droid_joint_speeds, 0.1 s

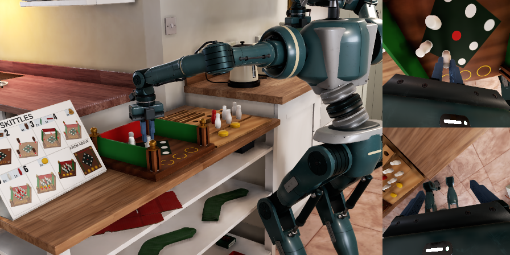R joints 120 41 -93 108 -63 98 -112, 389 -150 1048, 0 0 -100, 0 -100 0, 110. L joints 77 113 -94 91 -85 74 -28, 206 656 817, 1 0 -100, -7 -100 0, 16. Torso joints 306. Base. Camera -1144 1167 1295, 85 -43 -30, -46 -89 -4

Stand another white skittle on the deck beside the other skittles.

[0.00, 0.00, 0.00, 0.00, 0.00, 0.00, 0.00, 0.00, 0.00, 0.00, -0.01, 0.00, -0.01, -0.01, 0.00, 0.68, 0.000, 0.000, 0.000, 0.00]
